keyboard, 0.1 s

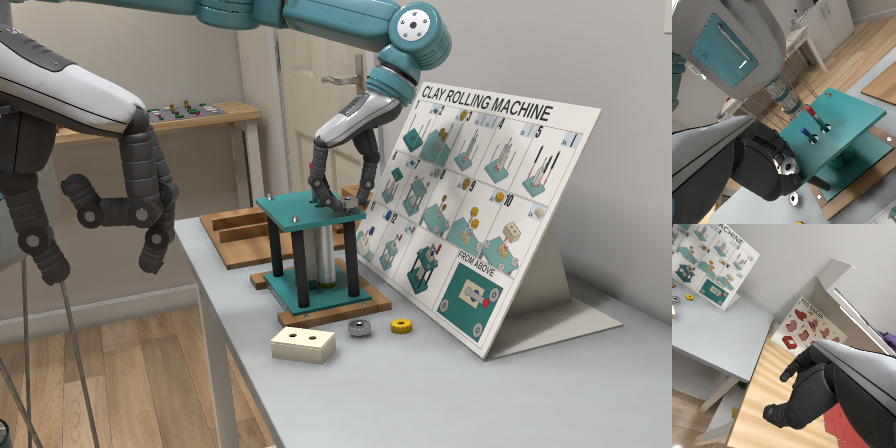R -148 130 396, 0 100 0, 100 0 7, 24, tips 15 19 125, 15 74 125, 6 43 74. L -3 240 898, -1 100 0, 94 1 34, 20, tips 15 -29 124, 24 -64 125, 7 -65 125. Base. Camera 393, -2 29 96, 100 8 0

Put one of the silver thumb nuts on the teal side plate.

L> q10 thumb 0 3 1 index 0 -2 1 middle 0 -2 1
